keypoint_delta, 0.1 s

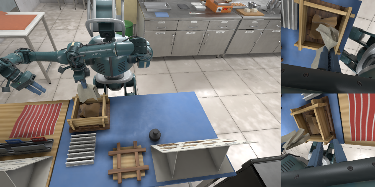R -518 624 588, 52 85 7, -85 52 -10, 26. L -292 617 637, 1 100 0, -12 0 99, 3. Base. Camera 862, 3 72 69, 100 -4 0

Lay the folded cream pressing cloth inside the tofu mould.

R501500500 L488500501498500495497500504 B500500500
